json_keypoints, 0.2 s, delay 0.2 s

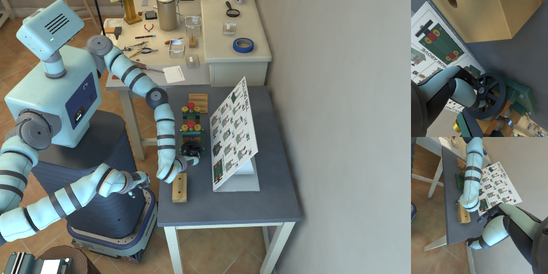R 403 -237 223, 0 0 -100, 51 86 0, 27, tips 12 12 105, 13 67 105, 5 37 62. L 481 91 62, -26 94 -20, -93 -19 30, 13, tips 13 -22 104, 13 -56 105, 6 -38 52. Base. Camera 746 -713 1113, -16 64 -75, 97 25 0
{"right": {"points": [403.2, -237.2, 343.3, 391.1, -257.8, 223.4, 415.2, -217.0, 223.3], "thumb": [12.3, 11.8, 104.8], "index": [12.8, 66.6, 105.4], "middle": [5.4, 36.9, 62.4]}, "left": {"points": [512.0, -22.6, 86.4, 465.6, 87.6, 67.0, 496.0, 93.9, 57.2], "thumb": [13.0, -21.7, 104.3], "index": [13.0, -55.9, 105.2], "middle": [5.6, -37.7, 52.5]}, "base": [0.0, 0.0, 0.000]}

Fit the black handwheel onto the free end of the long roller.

{"right": {"points": [402.7, -236.8, 343.5, 390.8, -257.6, 223.6, 414.9, -216.9, 223.4], "thumb": [12.1, 11.4, 104.5], "index": [13.0, 67.3, 105.2], "middle": [5.5, 36.9, 62.6]}, "left": {"points": [511.8, -21.3, 87.3, 465.5, 88.9, 67.9, 495.7, 95.2, 58.2], "thumb": [12.9, -20.7, 104.3], "index": [12.9, -56.6, 105.7], "middle": [5.5, -37.2, 53.2]}, "base": [-0.1, 0.1, 0.000]}
